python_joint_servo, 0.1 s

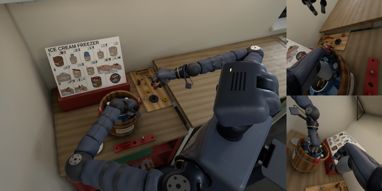R joints 108 84 -121 139 37 -26 50, 450 -200 303, 35 24 -90, 74 52 43, 6, tips 15 32 125, 15 62 126, 6 44 74, -10 40 66, -22 39 59. L joints 77 26 -95 97 83 -43 -6, 480 -44 168, -5 -3 -100, -25 97 -2, 30, tips 15 -24 124, 23 -69 125, 7 -70 125, -10 -40 66, -21 -39 59. Torso joints 726. Base. Camera 105 395 1063, 36 -51 -78, -77 -64 6
right.servo_j([1.886, 1.469, -2.117, 2.421, 0.648, -0.447, 0.880])
right.gripper.move(0.006)
right.move_thumb(0.015, 0.032, 0.125)
right.move_index(0.015, 0.062, 0.126)
right.move_middle(0.006, 0.044, 0.074)
right.move_ring(-0.010, 0.040, 0.066)
right.move_little(-0.022, 0.039, 0.059)
left.servo_j([1.337, 0.456, -1.658, 1.691, 1.453, -0.750, -0.099])
left.gripper.move(0.030)
left.move_thumb(0.015, -0.024, 0.124)
left.move_index(0.023, -0.069, 0.125)
left.move_middle(0.007, -0.070, 0.125)
left.move_ring(-0.010, -0.040, 0.066)
left.move_little(-0.021, -0.039, 0.059)
torso.move(0.726)
base.move(0.000, 0.000, 0.000)

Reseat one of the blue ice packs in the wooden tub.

right.move_little(-0.021, 0.039, 0.059)
left.servo_j([1.326, 0.454, -1.661, 1.683, 1.444, -0.740, -0.105])
left.move_index(0.023, -0.070, 0.125)
